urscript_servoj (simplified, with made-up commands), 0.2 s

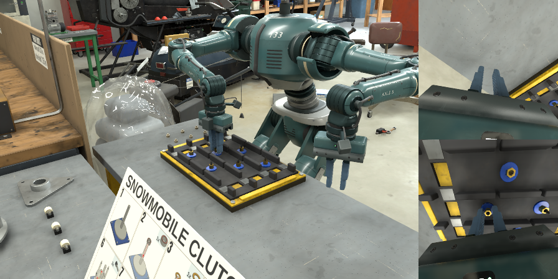R joints 88 -3 -101 82 90 -79 -107, 404 100 52, 0 0 -100, -20 98 0, 19. L joints 117 96 -118 99 87 -89 -145, 345 539 102, 1 0 -100, 51 -86 0, 21. Torso joints 312. Base. Camera 1019 1070 585, -48 -78 -40, -84 54 -5
right: servoj([1.5435, -0.0547, -1.7572, 1.4273, 1.5676, -1.3810, -1.8609])
right: rq_move(211)
left: servoj([2.0384, 1.6680, -2.0518, 1.7275, 1.5217, -1.5543, -2.5312])
left: rq_move(207)
set_torso([0.312])
set_base([0.000, 0.000, 0.0000])

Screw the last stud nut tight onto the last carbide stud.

right: servoj([1.5443, -0.0523, -1.7505, 1.4305, 1.5682, -1.3873, -2.2792])
left: servoj([2.0418, 1.6687, -2.0469, 1.7284, 1.5222, -1.5624, -2.5310])
set_torso([0.310])
set_base([0.000, 0.000, 0.0001])
